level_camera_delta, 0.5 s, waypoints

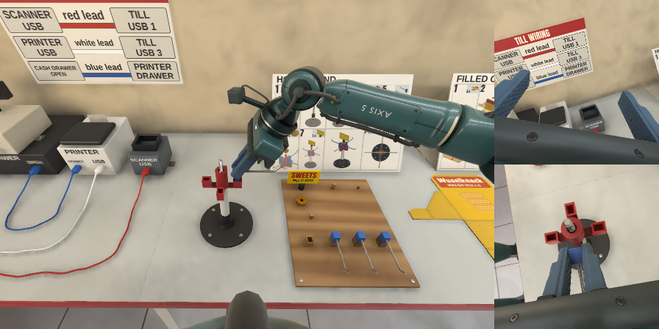R -19 341 366, -53 85 0, 1 0 100, 15. L -362 96 275, 18 7 98, 88 43 -19, 110. Base. Head 0 42. Camera 542, 0 67 74, 100 0 0

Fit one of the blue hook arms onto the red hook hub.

R500511500500500500485 L500500500 B500500500 E501500
